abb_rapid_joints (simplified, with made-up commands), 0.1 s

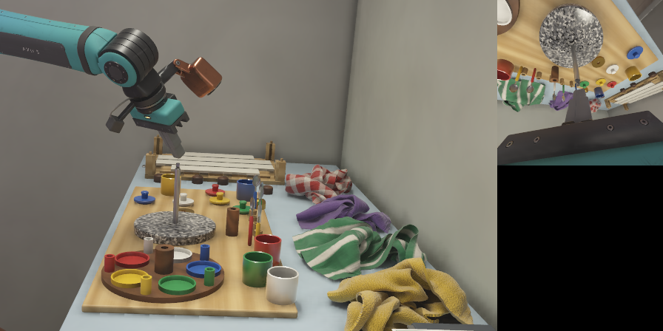R joints 22 -3 98 34 75 -78, 672 -119 186, 37 44 -82, -76 64 0, 0. Camera 797 -1296 428, 2 98 -22, 100 0 7
MoveAbsJ [22.3,-2.7,97.9,34.3,75.2,-78.4], v10, fine, tool0;
g_MoveTo 0.0;

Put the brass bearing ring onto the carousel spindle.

MoveAbsJ [20.3,-3.0,98.2,34.2,75.0,-78.0], v80, fine, tool0;
